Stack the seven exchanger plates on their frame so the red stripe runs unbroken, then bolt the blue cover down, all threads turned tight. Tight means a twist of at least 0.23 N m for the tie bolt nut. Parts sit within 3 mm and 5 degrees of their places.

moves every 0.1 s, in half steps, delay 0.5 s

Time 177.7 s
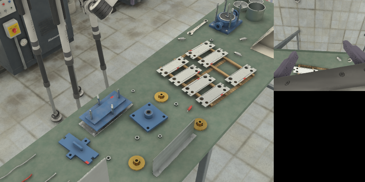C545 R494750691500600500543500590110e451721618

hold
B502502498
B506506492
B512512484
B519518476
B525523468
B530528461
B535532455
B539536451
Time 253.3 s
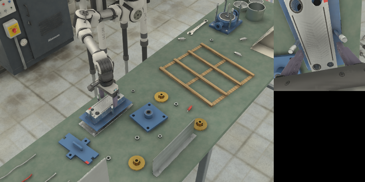C545 R459800531502600500426501567081e425735614

R500456500
R500478500
hold
hold
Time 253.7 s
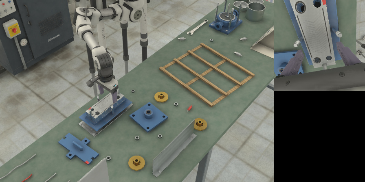C545 R459791531502600500426501567081e426732615

hold
B500499500
B501494500
B502488500
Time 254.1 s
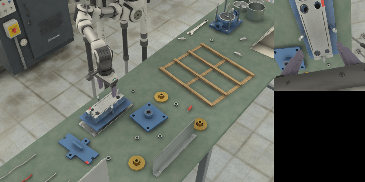C545 R459783531502600500426501567081e427727615

B503481500
B503476500
B504470500
B504466500
B505462500
B505460500
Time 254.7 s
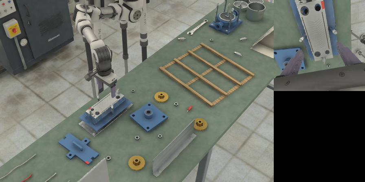C545 R458783530502600500426501567081e425727614

B506458500
B506458500
B506458500
B505459500
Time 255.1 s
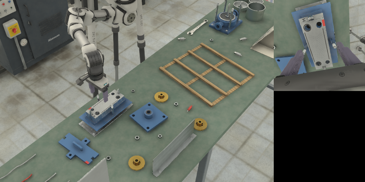C545 R448783522502600500426501567081e416727606

B505462501
B505465501
B505469500
B504474500
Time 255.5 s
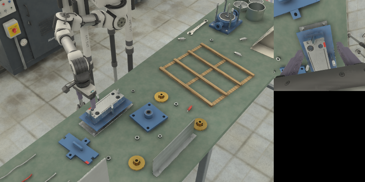C545 R434783511502600500426501567081e402727595

B502480500
B501486500
B501492500
hold
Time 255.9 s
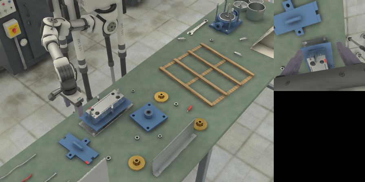C545 R422783501502600500426501567081e390727585

hold
hold
hold
hold
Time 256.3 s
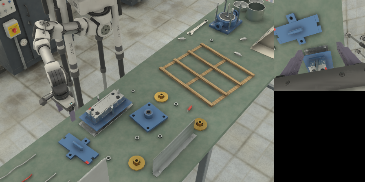C545 R415783495502600500426501567081e383727579

hold
hold
R503504494500488500460
R506510489500472500460
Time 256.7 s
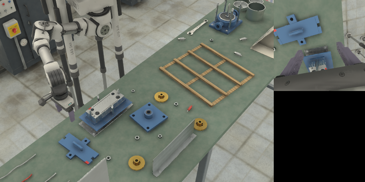C545 R414783494502600500426501567081e382727578

R509520481500452500460
R512526473500436500500
R515532466500422500462
R520534462500412500500
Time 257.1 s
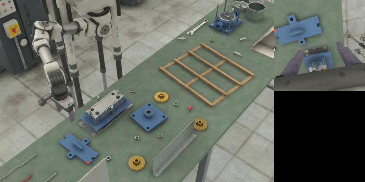C545 R414783494502600500426501567081e382727578

R518536462500406500500
R518536462500404500500
R517536464500404500500
R515534468500408502500
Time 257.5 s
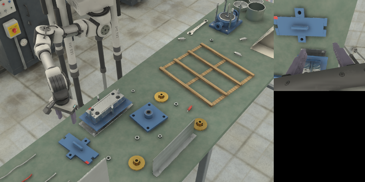C545 R416787490502600501406501534057e384731574

R512532471500420502500
R511528477500436500500
R508530483500462500500
R504530488
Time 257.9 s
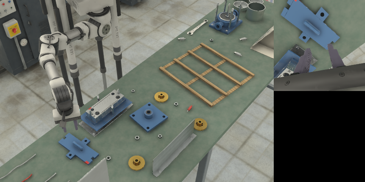C545 R420795481501600501406501467040e390739567

R503520494
hold
hold
hold
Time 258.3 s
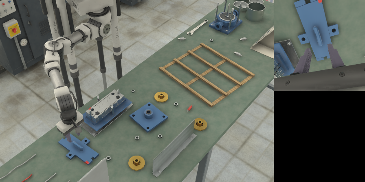C545 R423801476500600501435501424040e395744562

R502512498
R505526497
R507538497500500498500
R507542497
R506538499
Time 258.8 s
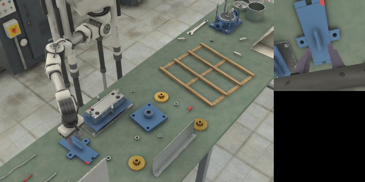C545 R423805475500600500437500422040e397747560

R504528499500500500460
R500516500
R500508500
hold
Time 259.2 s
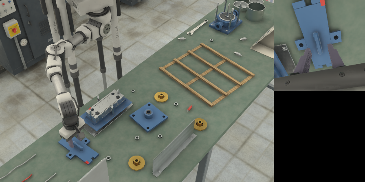C545 R424809474500600500437501422040e397749560

hold
hold
hold
hold
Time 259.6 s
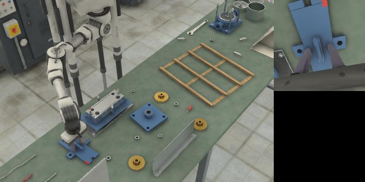C545 R425815474501600501437501422040e397752559

hold
R500482500
R500462500
R498426500
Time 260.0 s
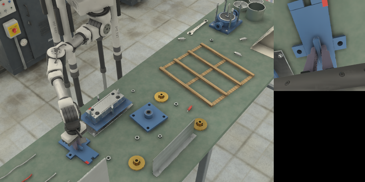C545 R425816474501600500437501422012e397753559

R500398500
R500376500
R502378502498502500500
R510394516498514500500
R521418535498528500500
R534450559498546500500
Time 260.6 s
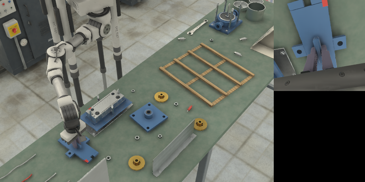C545 R425813474501600501437501422012e398750559

R544474577498562500500
R548488588500570500500
R550490588500570500500
R552490588500570500500
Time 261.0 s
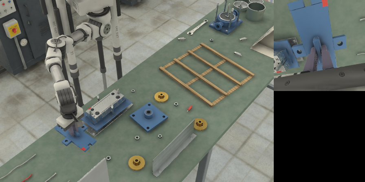C545 R425788475501600500434501425012e399739561

R552490588498570500500e472492528
R552490590498570500500e472502524
R552490588500570498500e475508519
R552490588500570498500e485492518
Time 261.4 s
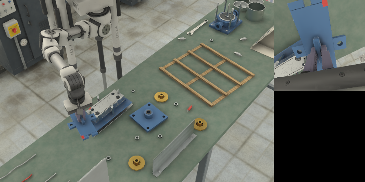C545 R434782490500600500409500458012e391731569

R550490586500568500500e488498512
R542492573500562500500e491504507
R533494553498552498500
R523500538498532498500
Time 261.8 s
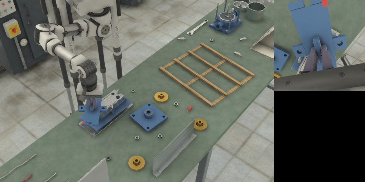C545 R445782509500600500400500509012e384728575

R516502527500514500500
R510500514
R503496505
hold
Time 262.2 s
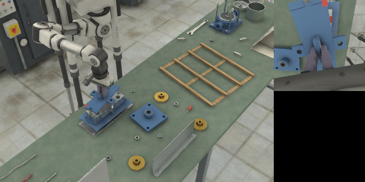C545 R455782526500600500417500555012e382728578

hold
hold
hold
R491498491500500498500
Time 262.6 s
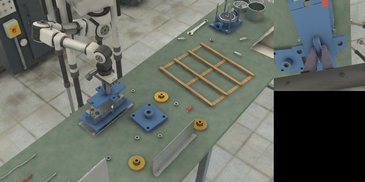C545 R458784532500600500426500568012e382727579

R484506482
R483514479
R490516484500500498500
R495522493
R498528500
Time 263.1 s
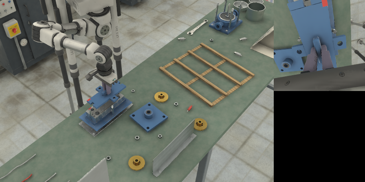C545 R458784532500600500426500567012e382727579

R500524502
R500522502500500500518
R500510500
R500500502
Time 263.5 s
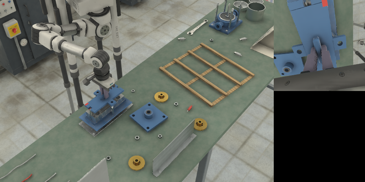C545 R456788528502600501426500568012e380731578

hold
hold
R500502500
hold
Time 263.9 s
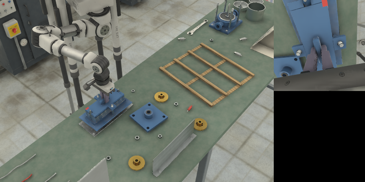C545 R455795528502600501426501568012e380734578

hold
hold
R500482500
R500464500500498500500
R509444495500490500500
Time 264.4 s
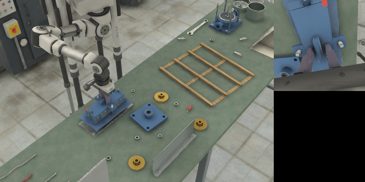C545 R455795528502600501426501568030e380734578

R522438487500478500500
R544458474500448502500
R566484463500420502500
R579502455500404500500
